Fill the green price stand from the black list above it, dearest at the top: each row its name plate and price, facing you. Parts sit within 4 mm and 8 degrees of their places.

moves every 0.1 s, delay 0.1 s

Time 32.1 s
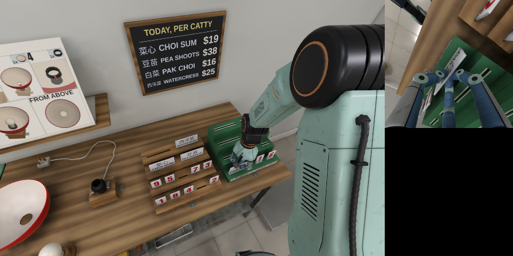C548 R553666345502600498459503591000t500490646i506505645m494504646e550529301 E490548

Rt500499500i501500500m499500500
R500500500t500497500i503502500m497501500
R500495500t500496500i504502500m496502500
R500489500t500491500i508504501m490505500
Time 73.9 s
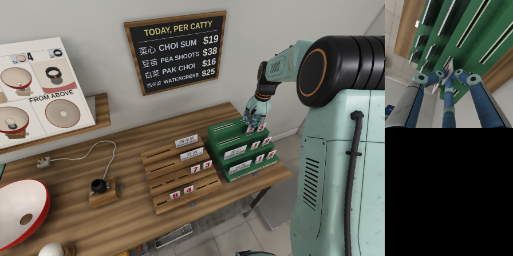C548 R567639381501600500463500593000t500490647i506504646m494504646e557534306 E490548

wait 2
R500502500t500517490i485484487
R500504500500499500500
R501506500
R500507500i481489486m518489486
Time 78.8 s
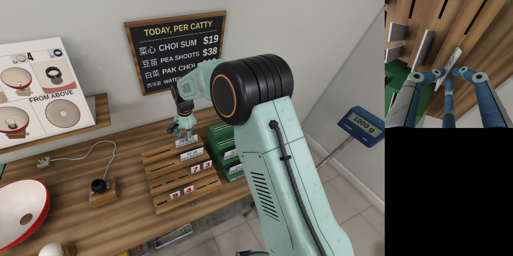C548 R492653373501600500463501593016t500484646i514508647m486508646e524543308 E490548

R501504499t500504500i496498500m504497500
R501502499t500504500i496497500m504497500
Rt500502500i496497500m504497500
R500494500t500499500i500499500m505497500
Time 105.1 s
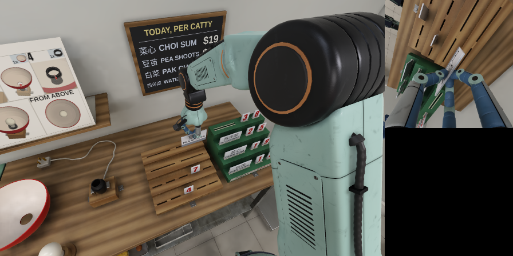C548 R503629360500600500463500593000t500490646i507505645m495505645e533524291 E490548

R540487527
R543494529
R544499530
R543502529
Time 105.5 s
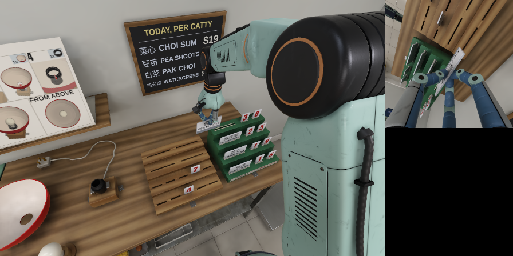C548 R519621371500600500463500593000t500490646i507505645m495505645e539525294 E490548

R536506525
R529511520
R516513511
R507513504
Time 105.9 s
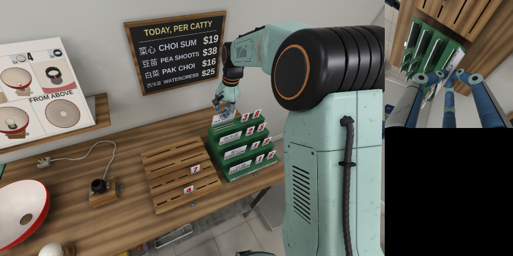C548 R535624382500600499463500593000t500490646i507505645m495505645e544530302 E490548

R501509500t500516491m516488488
R500506500
hold
R500501500
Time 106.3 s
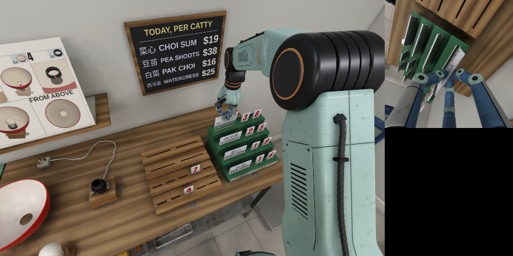C548 R537628383500600500463500593000t500490646i506505645m495505646e545532304 E490548

hold
hold
hold
R499502499501500498500
R498504498502500496500
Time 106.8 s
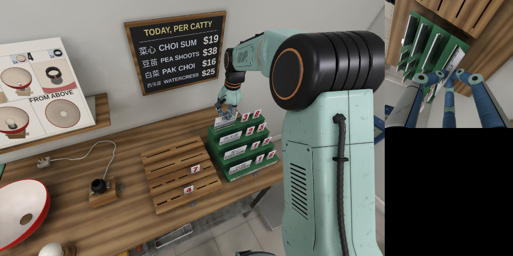C548 R537629383501600500463500593000t500490646i506505645m495505646e545532304 E490548

R498505498501500497500
R499506499
R501509500499500500500
R501510501498500501500
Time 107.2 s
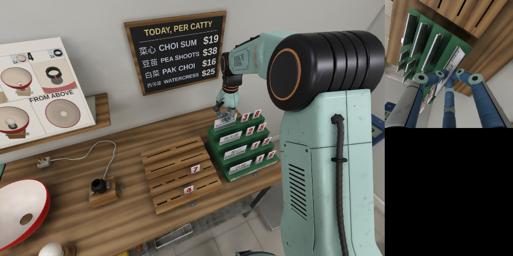C548 R537631383504600501463500593000t500490646i506505645m495505646e544532304 E490548

R501510502497500502500
R502509502497500503500
hold
R501502501
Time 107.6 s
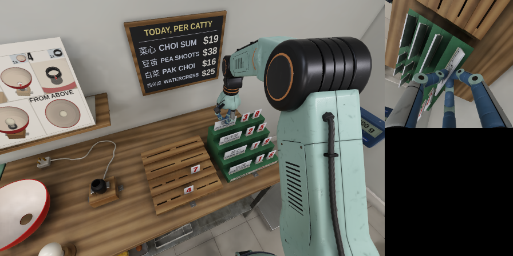C548 R537635383501600497463503593000t500490646i506505645m495505646e545535307 E490548

hold
Rm515488488
Rt500513493i487492492m511491492
R500500500t500504498i496497498m504497498
Rt500499500i501500500m499501500
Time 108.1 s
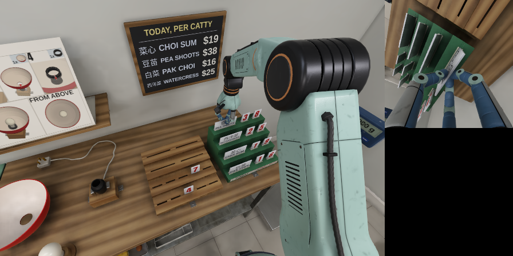C548 R537636383501600497463503593001t500490646i506505645m495505646e545535307 E490548

R500501500t500497500i503501500m498501500
R500500500t500495500i504502500m496502500
R500496500t500483499i515508500m484508500
R500491500t500471499i525514501m472515500
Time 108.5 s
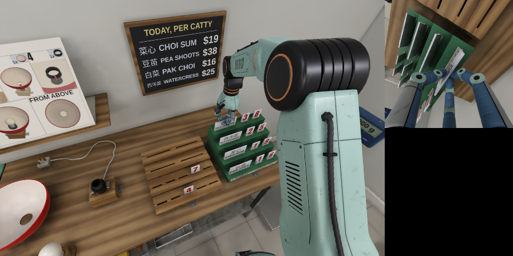C548 R537635383501600497463503593008t500485647i510507645m492506646e545535307 E490548

R500488500t500475500i524513501m474514500
R500484500t500485500m482509500
R500477499t500496500
R501468496
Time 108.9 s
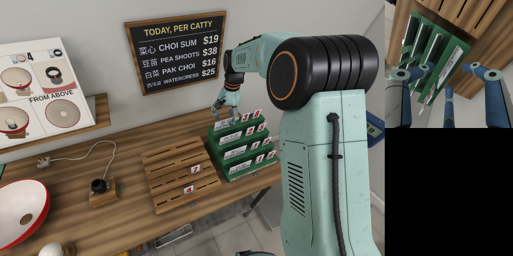C548 R537629383501600498463503593064t500459646i534520646m466520646e545534306 E490548

R504461490
R507458483
R510462476
R510469473
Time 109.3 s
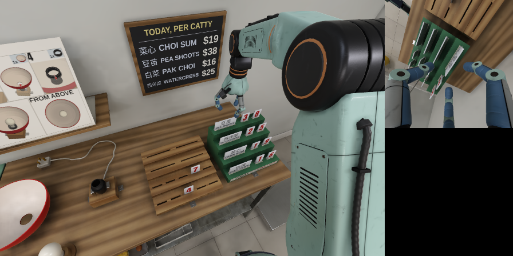C548 R540612378501600498463502593066t500459646i535521646m464521646e546527298 E490548

R508480478
R506489486
R503496494
hold
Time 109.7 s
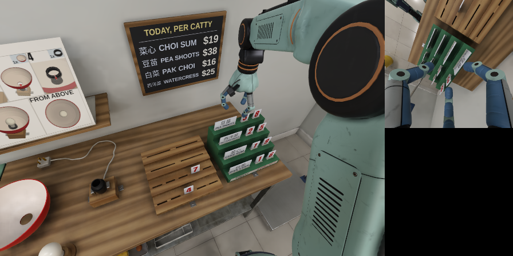C548 R543605370501600498463502593066t500459646i535521646m464521646e548520288 E490548

hold
hold
hold
hold
